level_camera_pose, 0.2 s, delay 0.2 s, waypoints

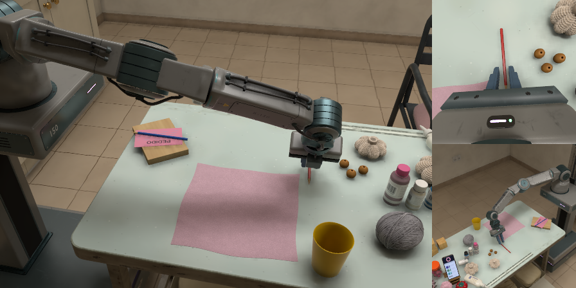R 233 643 751, 10 88 46, 98 -1 -20, 20. Camera 673, 0 61 79, 100 0 0
R558661438510588546598499480020

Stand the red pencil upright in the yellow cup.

R558663437511588546598499479020
